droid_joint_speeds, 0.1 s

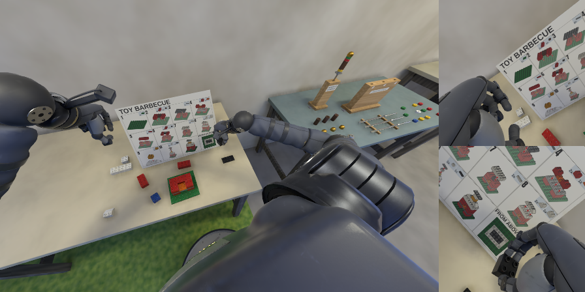R joints 4 59 -19 121 34 -66 40, 467 -321 110, 0 1 -100, 100 -1 0, 26, tips 15 26 124, 23 67 125, 5 67 125, -10 40 59, -21 40 53. L joints 70 22 -52 112 47 -104 52, 522 40 339, 0 0 -100, -97 26 0, 12, tips 18 -28 106, 17 -66 108, 6 -44 74, -10 -40 66, -22 -39 59. Torso joints 699. Base. Head -37 53. Camera 109 -44 662, 48 -36 -80, -60 -80 0

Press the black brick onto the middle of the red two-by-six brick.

[0.54, -0.86, -0.63, 0.33, -0.88, -1.21, 0.54, 0.88, 0.000, 0.000, 0.000, 0.000, 0.000, 0.000, 0.000, 0.000, 0.000, 0.000, 0.000, 0.000, 0.000, 0.000, 0.000, 0.00, 0.00, 0.00, 0.00, 0.00, 0.00, 0.00, 0.88, 0.000, 0.000, 0.000, 0.000, 0.000, 0.000, 0.000, 0.000, 0.000, 0.000, 0.000, 0.000, 0.000, 0.000, 0.000, 0.000, 0.000, 0.000, 0.00, 0.00, 0.00]
